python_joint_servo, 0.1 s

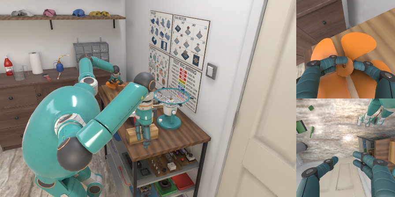R joints 141 103 -80 110 122 -115 -56, 360 -362 331, 1 0 -100, -17 99 -1, 36, tips 0 -27 145, 12 26 147, -12 26 146. L joints 106 128 -121 83 -109 49 -22, 222 857 66, -2 61 -79, 97 -18 -17, 23, tips 0 25 130, 12 -3 128, -12 -28 131. Torso joints 413. Base. Camera 287 -989 821, 12 89 -44, 99 -12 3
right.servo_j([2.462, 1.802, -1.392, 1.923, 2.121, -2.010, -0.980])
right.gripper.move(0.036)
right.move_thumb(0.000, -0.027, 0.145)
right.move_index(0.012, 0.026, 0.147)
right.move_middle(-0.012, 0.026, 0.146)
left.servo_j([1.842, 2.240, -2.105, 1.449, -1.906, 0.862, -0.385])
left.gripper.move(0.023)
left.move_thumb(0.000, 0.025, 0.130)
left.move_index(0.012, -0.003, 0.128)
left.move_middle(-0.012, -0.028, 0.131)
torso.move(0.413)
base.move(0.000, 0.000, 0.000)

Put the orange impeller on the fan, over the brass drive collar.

right.move_index(0.012, 0.025, 0.146)
left.servo_j([1.819, 2.277, -1.940, 1.600, -1.961, 1.038, -0.316])
left.gripper.move(0.009)
left.move_thumb(0.000, 0.019, 0.128)
left.move_middle(-0.012, -0.020, 0.129)
